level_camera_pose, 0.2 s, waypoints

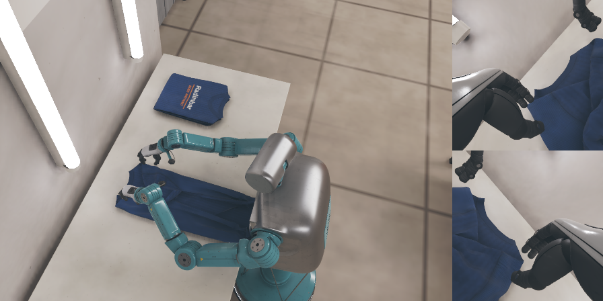R -284 1643 1047, -11 99 1, -99 -11 8, 36, tips 15 21 125, 21 73 126, 4 72 125. L -339 1644 852, -10 99 5, 89 11 -44, 37, tips 15 -21 125, 21 -72 126, 4 -72 125. Base. Camera 1726, 3 83 56, 100 -4 0
R429911512489599501401489508036t500500500i500500500m500500500 L415911463490599505589511456037t500500500i500500500m500500500 B500500500

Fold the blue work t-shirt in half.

R424912513491600501401491512037i500499499 L410912464492600504590509457037t500501500
